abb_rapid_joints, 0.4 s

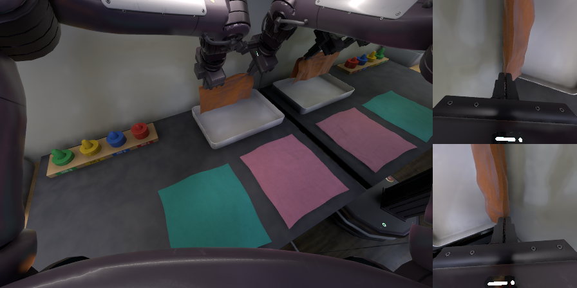R joints 121 19 -125 64 -52 22 27, 729 -135 179, 48 17 -86, 76 40 50, 2. L joints 130 -1 -125 73 -69 17 98, 638 34 180, 47 18 -86, -76 -41 -50, 2. Torso joints 610. Base. Head 0 52. Camera 134 -2 493, 61 0 -79, 0 -100 0
T_ROB_R: MoveAbsJ [121.4,19.3,-124.7,64.2,-51.5,22.2,27.0], vmax, fine, tool0;
T_ROB_R: g_MoveTo 2.2;
T_ROB_L: MoveAbsJ [129.6,-1.5,-125.1,73.3,-68.9,17.4,98.3], vmax, fine, tool0;
T_ROB_L: g_MoveTo 2.1;
Set_torso [609.9];
Set_base [0.0,0.0,0.0];
Set_head [0.1,52.1];

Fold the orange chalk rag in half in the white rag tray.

T_ROB_R: MoveAbsJ [121.4,19.3,-124.7,64.2,-51.6,22.1,27.1], vmax, fine, tool0;
T_ROB_R: g_MoveTo 0.0;
T_ROB_L: MoveAbsJ [129.5,-1.5,-125.1,73.2,-68.8,17.3,98.2], vmax, fine, tool0;
T_ROB_L: g_MoveTo 0.0;
Set_base [8.6,-3.3,-0.6];
Set_head [-0.1,52.0];
